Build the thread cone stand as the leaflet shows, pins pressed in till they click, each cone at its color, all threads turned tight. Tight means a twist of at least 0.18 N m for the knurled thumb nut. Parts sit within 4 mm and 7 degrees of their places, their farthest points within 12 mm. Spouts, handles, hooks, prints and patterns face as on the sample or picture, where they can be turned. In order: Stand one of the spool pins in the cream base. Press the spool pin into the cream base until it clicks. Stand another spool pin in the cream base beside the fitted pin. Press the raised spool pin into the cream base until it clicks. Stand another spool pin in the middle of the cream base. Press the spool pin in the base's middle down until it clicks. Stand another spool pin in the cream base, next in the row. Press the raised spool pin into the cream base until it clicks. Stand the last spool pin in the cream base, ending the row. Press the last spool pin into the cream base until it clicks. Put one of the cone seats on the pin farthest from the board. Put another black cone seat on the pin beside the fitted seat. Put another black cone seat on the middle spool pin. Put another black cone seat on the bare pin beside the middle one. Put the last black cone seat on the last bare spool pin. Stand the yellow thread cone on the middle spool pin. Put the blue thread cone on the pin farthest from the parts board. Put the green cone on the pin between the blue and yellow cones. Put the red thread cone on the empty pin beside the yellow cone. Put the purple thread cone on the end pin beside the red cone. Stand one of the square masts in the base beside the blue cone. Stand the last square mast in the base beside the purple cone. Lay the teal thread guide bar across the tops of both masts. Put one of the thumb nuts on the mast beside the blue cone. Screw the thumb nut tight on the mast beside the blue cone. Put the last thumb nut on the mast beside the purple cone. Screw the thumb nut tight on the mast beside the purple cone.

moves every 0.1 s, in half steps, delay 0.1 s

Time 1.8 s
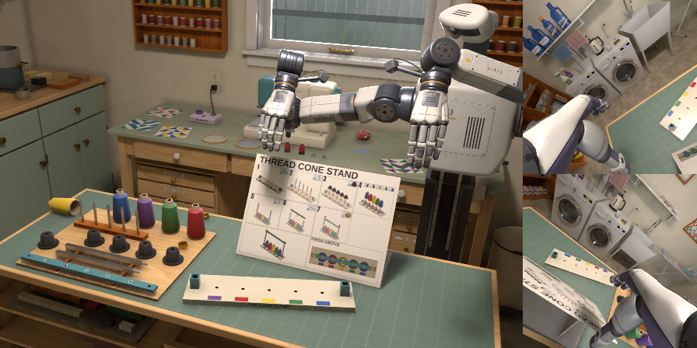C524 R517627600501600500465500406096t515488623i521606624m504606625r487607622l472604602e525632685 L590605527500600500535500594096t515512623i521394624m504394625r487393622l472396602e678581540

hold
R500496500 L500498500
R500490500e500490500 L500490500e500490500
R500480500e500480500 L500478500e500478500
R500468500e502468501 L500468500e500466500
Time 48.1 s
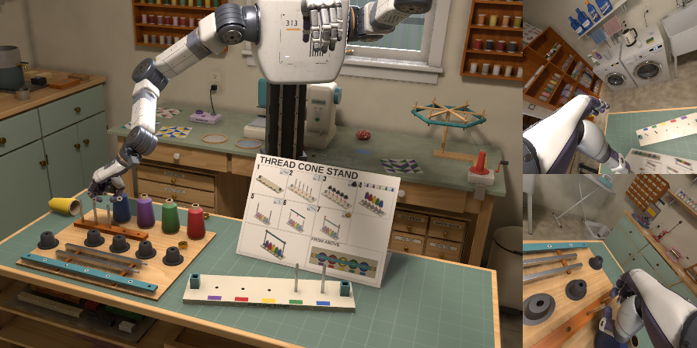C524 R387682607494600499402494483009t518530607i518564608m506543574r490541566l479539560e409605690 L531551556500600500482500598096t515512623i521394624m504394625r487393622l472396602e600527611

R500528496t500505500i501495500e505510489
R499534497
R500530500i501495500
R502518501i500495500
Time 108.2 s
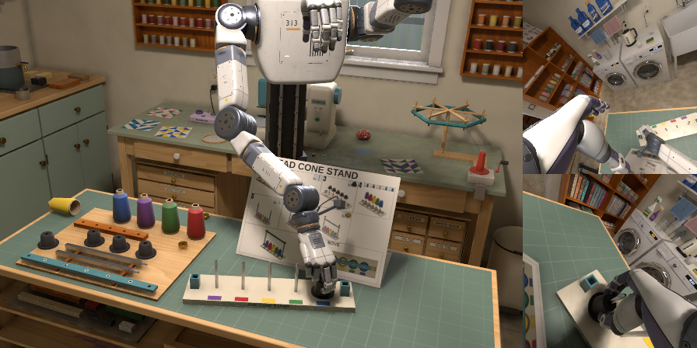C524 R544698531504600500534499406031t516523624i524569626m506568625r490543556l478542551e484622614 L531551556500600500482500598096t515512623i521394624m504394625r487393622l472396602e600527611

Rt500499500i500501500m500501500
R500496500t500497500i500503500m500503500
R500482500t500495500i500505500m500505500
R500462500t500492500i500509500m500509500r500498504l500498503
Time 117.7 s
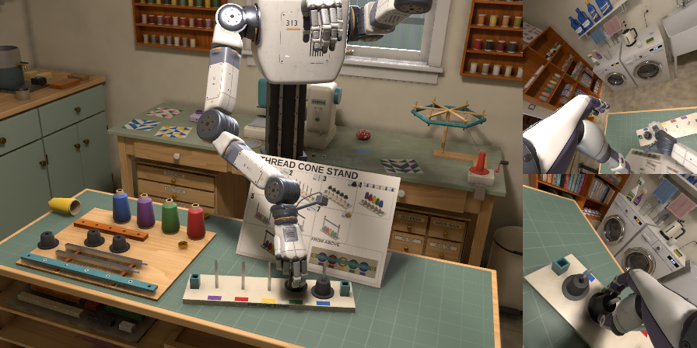C524 R526695531503600500517500401031t515521625i523568626m506567625r490543556l478542551e471625619 L531551556500600500482500598096t515512623i521394624m504394625r487393622l472396602e600527611

R500512500
hold
hold
hold
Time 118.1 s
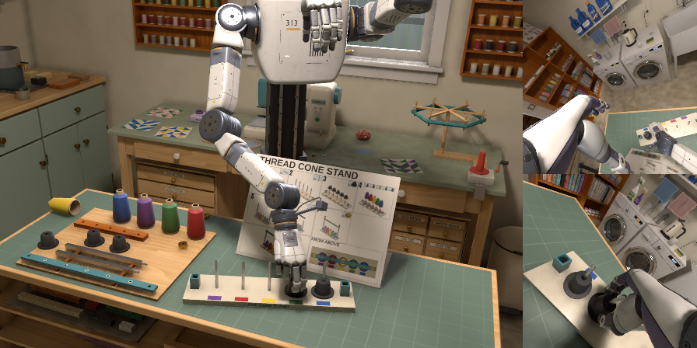C524 R527698531503600500517500401031t515521625i523568626m506567625r490543556l478542551e473626619 L531551556500600500482500598096t515512623i521394624m504394625r487393622l472396602e600527611

Rt501508499i500495499m500497499
R500500500t500501500i500499500m500499500
Rt500498500i500502500m500502500
R500498500t500496500i499504500m500504500
R500484500t500492500i500511500m500511500r500499502l500499501
R497462501t500494500r500497503l501497503
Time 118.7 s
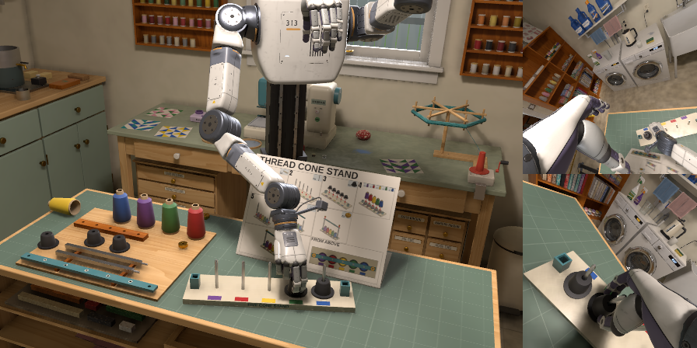C524 R527698531503600500517500401036t515518625i524570626m506569625r490543556l478542551e473626619 L531551556500600500482500598096t515512623i521394624m504394625r487393622l472396602e600527611

R492436502500504500500t500499500i500505500m500506500r500498506l501498505
R481418507500508500500t500499500i500503500m500503500r500499504l500499503
R456418517500512500500m500502500l500500502e439496510
R431432529502516501500t500499500r500500502l500500502
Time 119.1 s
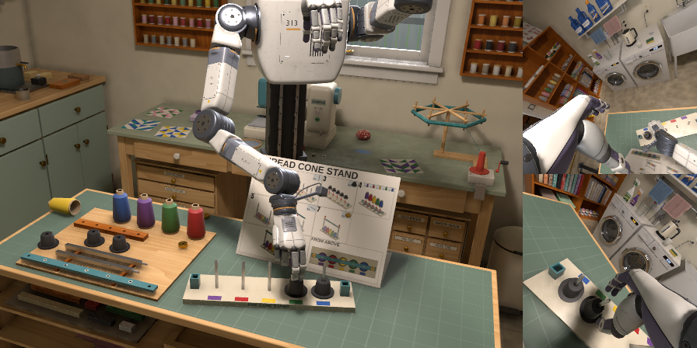C524 R525685532503600500514499401050t515514625i524579626m506579625r490540561l478539555e467626620 L531551556500600500482500598096t515512623i521394624m504394625r487393622l472396602e600527611

R413450534502518501500
R404466538502520501500r500500502l501500502
R400478540502520501500r500500502l501500502
R399486542502518501500r500500502
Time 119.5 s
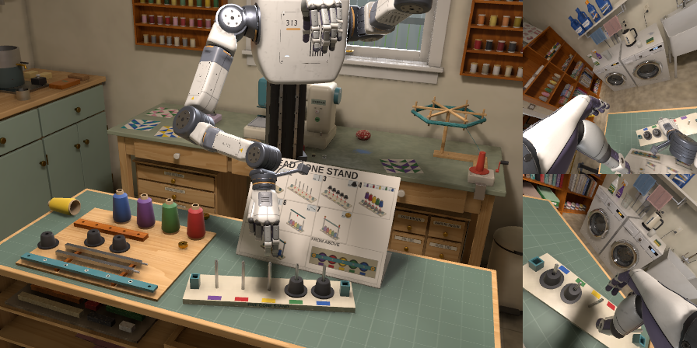C524 R507673539502600500501500400052t515513625i524581626m506580625r490540563l478539557e451626626 L531551556500600500482500598096t515512623i521394624m504394625r487393622l472396602e600527611

R399494542500518500500r500500502l500500501
R399498542500518500500l500500501e425482549
R397502541502518501500
R398504539502518501500
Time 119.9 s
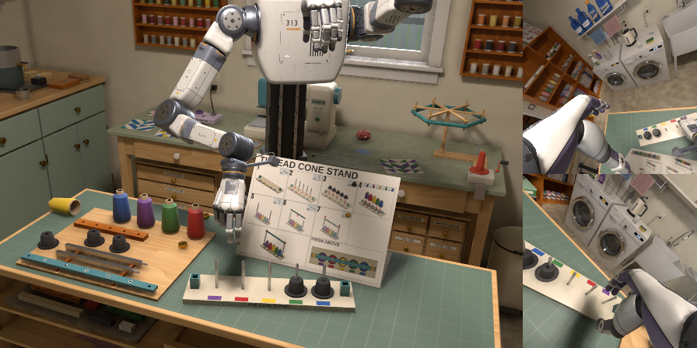C524 R485671548502600499487500401052t515513625i524581626m506580625r490540566l479539559e434624638 L531551556500600500482500598096t515512623i521394624m504394625r487393622l472396602e600527611

R397508541502518501500
R402510541502516501500
R402512541500516500500
R400514540500518500500e444458550
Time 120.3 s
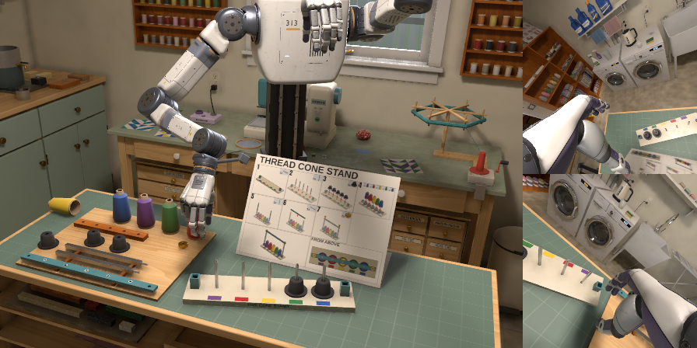C524 R464673557501600500474500403052t515513625i524581626m506580625r490540566l479539560e421618649 L531551556500600500482500598096t515512623i521394624m504394625r487393622l472396602e600527611

R400516540502518501500
R398520539502518501500
R400522540500518500500
R400524540499518502500
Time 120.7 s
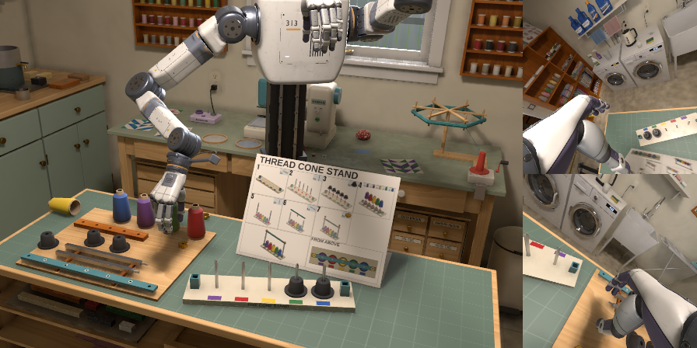C524 R442676566501600500461501408052t515513625i524581626m506580625r490540566l479539560e410609660 L531551556500600500482500598096t515512623i521394624m504394625r487393622l472396602e600527611

R400526540501518503500
R403528539502518501500e478466531
R406532539500518500500e484472528
R409534537499518502500e491484525
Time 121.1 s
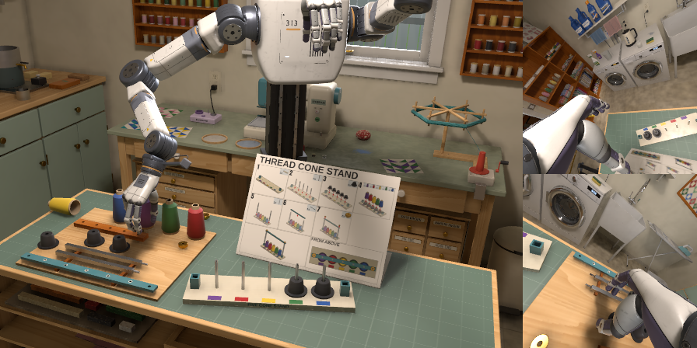C524 R420682575501600500449501414052t515513625i524581626m506580625r490540566l479539560e404601668 L531551556500600500482500598096t515512623i521394624m504394625r487393622l472396602e600527611

R422536533501518503500e499498521
R439534525502516501500e505508515
R461530515500512500500
R477526509500508500500
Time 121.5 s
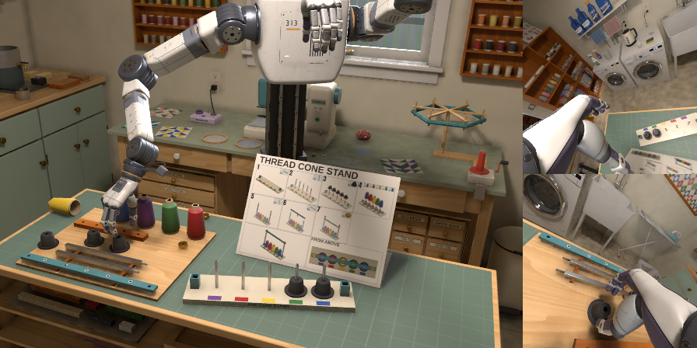C524 R404689582500600500439500421052t515513625i524581626m506580625r490540566l479539560e403599673 L531551556500600500482500598096t515512623i521394624m504394625r487393622l472396602e600527611

R491514503
R499506502502502501500
hold
R500500500
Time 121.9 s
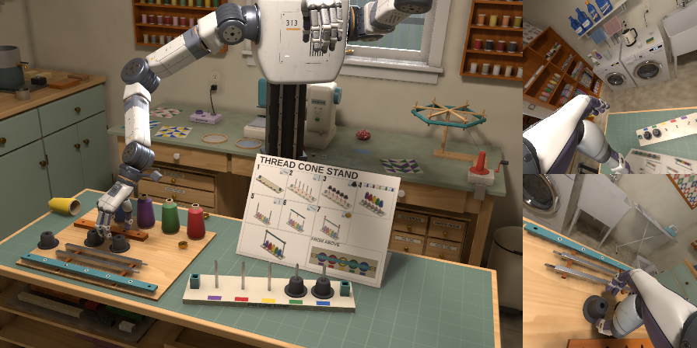C524 R401693584500600500436501424052t515513625i524581626m506580625r490540566l479539560e405602673 L531551556500600500482500598096t515512623i521394624m504394625r487393622l472396602e600527611

hold
hold
R500514500
R500530500t500505500i500495500m500495500
R500536500
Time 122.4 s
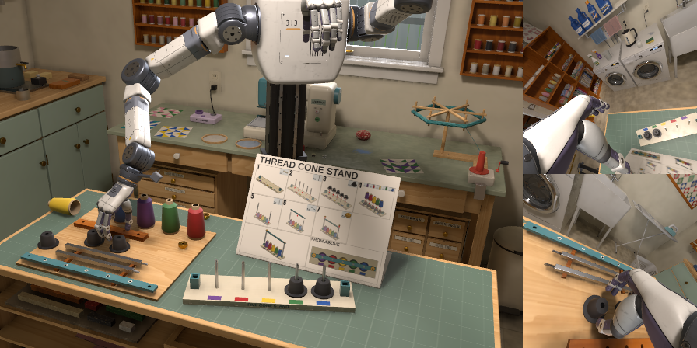C524 R400694584500600501435501424052t515513625i524581626m506580625r490540566l479539560e405603673 L531551556500600500482500598096t515512623i521394624m504394625r487393622l472396602e600527611

R500532500t500505500i500494500m500495500
R500518500t500505500i500494500m500495500
R500506500t500504500i500493500m500495500
Rt500505500i500493500m500495500
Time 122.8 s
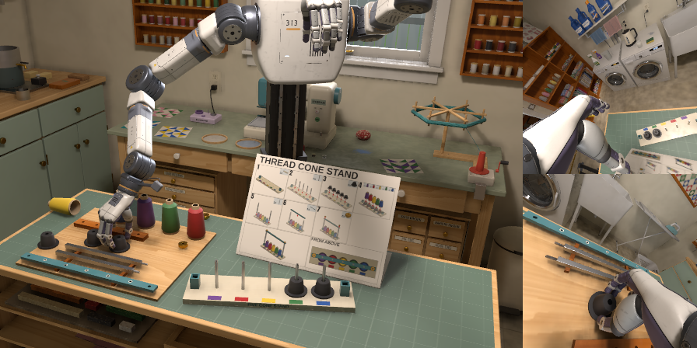C524 R401700584500600501435501424040t515519625i524573626m506574625r490540566l479539560e408607672 L531551556500600500482500598096t515512623i521394624m504394625r487393622l472396602e600527611

Rt500505500i500493500m500495500
Rt500500499i500499499m500495500
Rm500495500
Rt501508499i499494499m500499499
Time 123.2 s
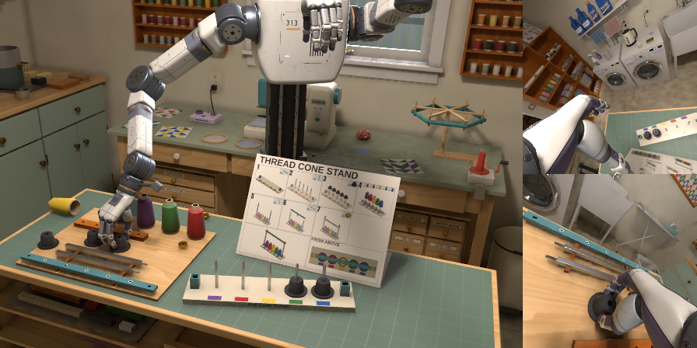C524 R400700584500600501435501424033t514520625i524569626m506568626r490540566l479539560e408607673 L531551556500600500482500598096t515512623i521394624m504394625r487393622l472396602e600527611

Rt501515498i499491499m500498499r500500498l500500498
R501496498t501516498r500500497l501500497
R504484498500498500500m500496498
R510468495500496500500i499491498m500495498r500500497l501501497
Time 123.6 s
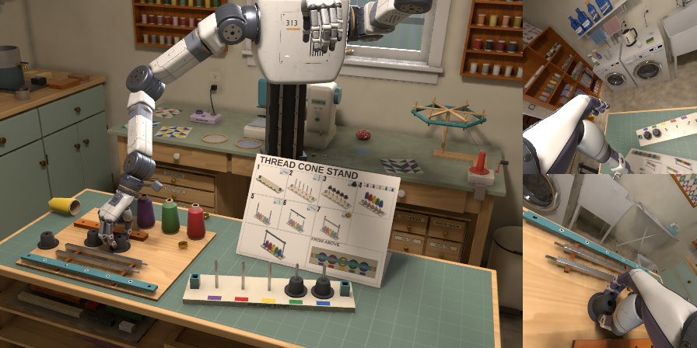C524 R401700584500600501435501424031t514522625i524568626m506568626r490540564l479539558e408607673 L531551556500600500482500598096t515512623i521394624m504394625r487393622l472396602e600527611

R534456484500494500500i499490497r500500497
R560450474500490500500r500500497l500500498
R581450464500488500500t502514497r500500497l500500498e495494478
R588456460500488500500t503515497l500500498
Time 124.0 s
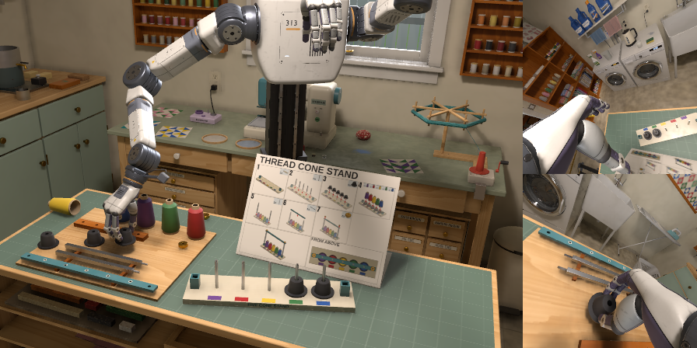C524 R408691580500600500439500421031t514522625i525568626m506567625r491540561l479540555e406604672 L531551556500600500482500598096t515512623i521394624m504394625r487393622l472396602e600527611

R592458457500488500500i498490498r500501497l500501498
R592462457500488500500t503516496m499494498l500501498
R595466457500488500500t503517496i498489497r499501498
R595468457500488500500m500494498r499501499l500501499
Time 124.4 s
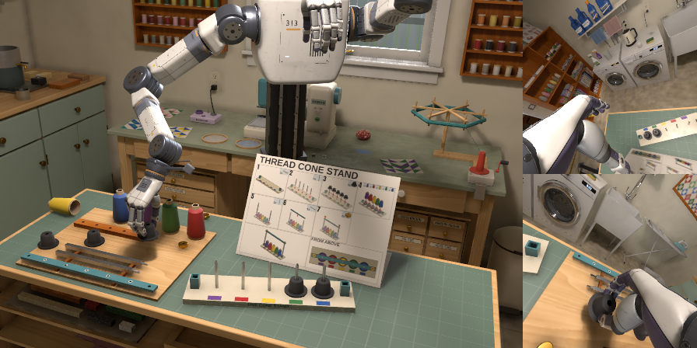C524 R427682571500600500447500415031t515522625i524568626m506567625r491541557l479540552e409608665 L531551556500600500482500598096t515512623i521394624m504394625r487393622l472396602e600527611

R598468456499486497500t502517496
R596472455499488497500r500502499e540530450
R596474455500488500500
R598474456500488500500
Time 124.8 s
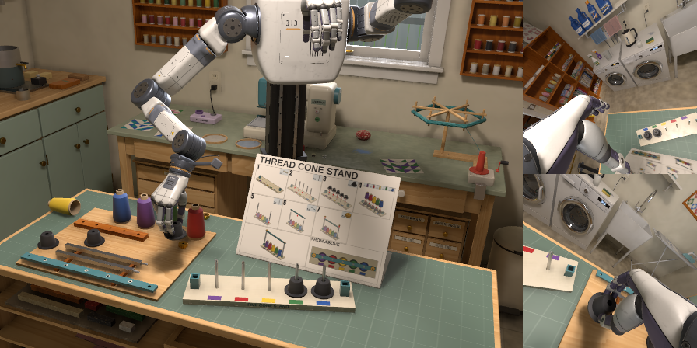C524 R448676562500600500455500411030t515522625i524568626m506567625r490542556l478541551e417615655 L531551556500600500482500598096t515512623i521394624m504394625r487393622l472396602e600527611

R599476457500488500500
R598478456500488500500
R599482454500488500500
R599486454498488499500
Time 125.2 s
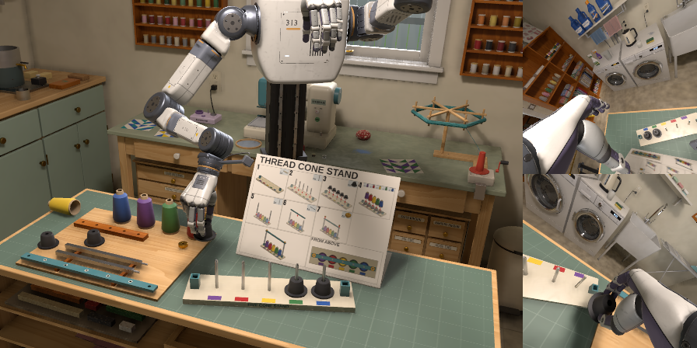C524 R469670552500600500463500407030t515522625i524568626m506567625r490543556l478541551e429622643 L531551556500600500482500598096t515512623i521394624m504394625r487393622l472396602e600526611

R599488454498488499500
R598492456500488500500e569506442
R599500454500486500500
R595508457500486500500
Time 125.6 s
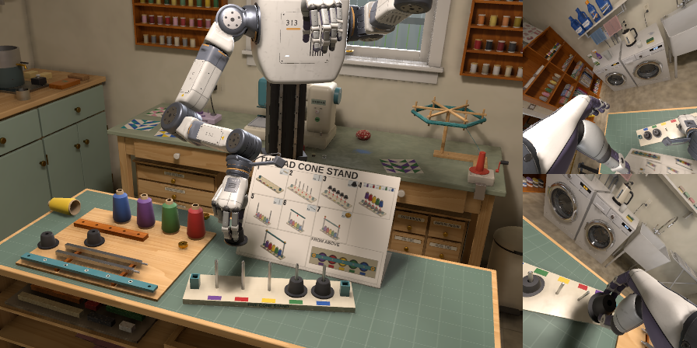C524 R490668542500600500472500404030t515522625i524568626m506567625r490543556l478541551e445625630 L531551556500600500482500598096t515512623i521394624m504394625r487393622l472396602e600527611

R579520466500488500500
R558528473498490499500
R533530486498494499500
R513526494498496499500
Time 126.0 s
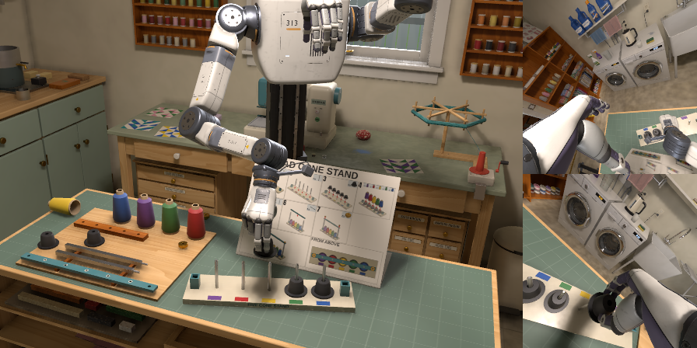C524 R507672534500600500480500402030t515522625i524568626m506567625r490543556l478541551e458625622 L531551556500600500482500598096t515512623i521394624m504394625r487393622l472396602e600527611

R503516499
hold
hold
hold
